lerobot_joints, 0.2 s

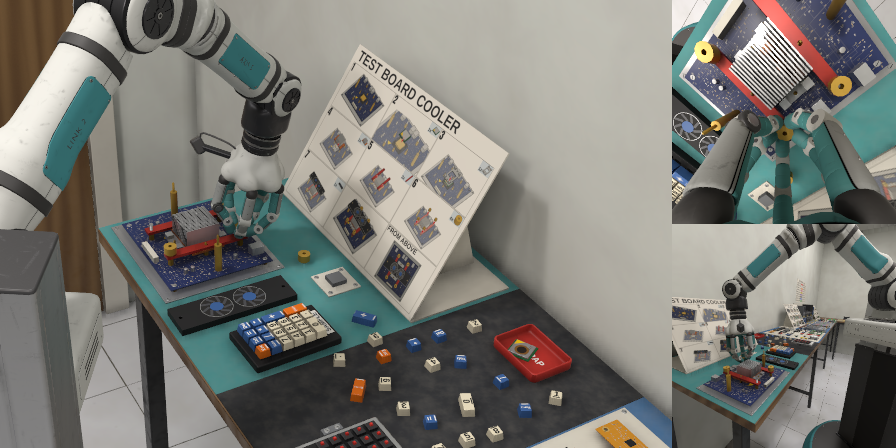R joints 29 45 88 10 56 30, 573 -243 52, -5 20 -98, 40 -89 -20, 15, tips 0 -15 147, 15 -7 146, 10 13 145, -10 10 145, -13 -5 146. Torso joints 708. Base. Camera -953 -409 1085, 83 1 -56, 3 -100 4
{"j1.pos": 29.1, "j2.pos": 45.4, "j3.pos": 87.5, "j4.pos": 10.5, "j5.pos": 55.8, "j6.pos": 30.4, "grip.pos": 9, "thumb_x.pos": 0.0, "thumb_y.pos": -15.5, "thumb_z.pos": 146.5, "index_x.pos": 15.4, "index_y.pos": -6.5, "index_z.pos": 145.9, "middle_x.pos": 10.0, "middle_y.pos": 12.9, "middle_z.pos": 145.4, "ring_x.pos": -10.0, "ring_y.pos": 10.4, "ring_z.pos": 144.7, "little_x.pos": -13.4, "little_y.pos": -5.4, "little_z.pos": 146.5, "t1.pos": 708.0, "forward.pos": 0.0, "left.pos": 0.0, "turn_left.pos": 0.0}

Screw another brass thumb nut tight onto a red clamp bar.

{"j1.pos": 29.1, "j2.pos": 45.7, "j3.pos": 87.2, "j4.pos": 10.8, "j5.pos": 55.8, "j6.pos": 57.3, "grip.pos": 0, "thumb_x.pos": 1.0, "thumb_y.pos": -6.7, "thumb_z.pos": 142.3, "index_x.pos": -1.1, "index_y.pos": 6.5, "index_z.pos": 133.9, "middle_x.pos": -3.8, "middle_y.pos": -5.1, "middle_z.pos": 131.2, "ring_x.pos": 5.8, "ring_y.pos": 3.2, "ring_z.pos": 136.4, "little_x.pos": -5.1, "little_y.pos": -0.5, "little_z.pos": 141.4, "t1.pos": 707.8, "forward.pos": 0.0, "left.pos": 0.0, "turn_left.pos": 0.0}
